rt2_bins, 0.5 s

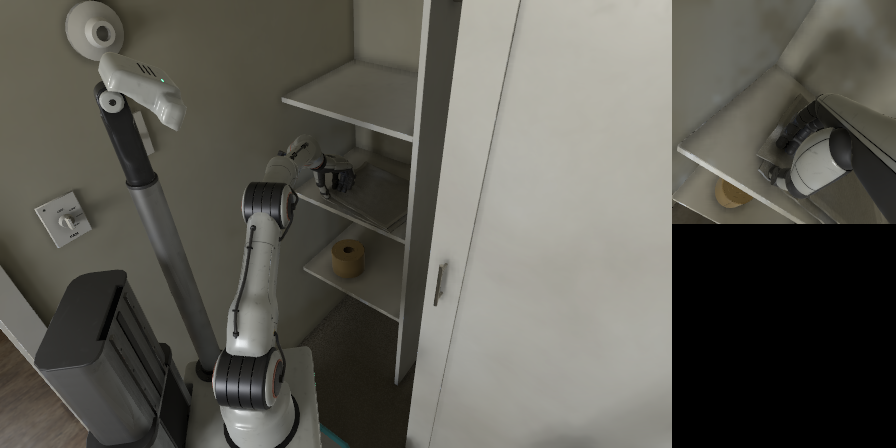R 316 802 879, 6 7 -100, 67 74 9, 33, tips 21 40 176, 30 94 178, 6 94 177, -18 93 172, -39 95 155. Camera 206 -502 1798, 7 77 -64, 99 -13 -4

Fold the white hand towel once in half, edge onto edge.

0 124 124 128 123 132 128 243 129 146 124 128 120 126 128 123 127 128 126 128 128 125 128
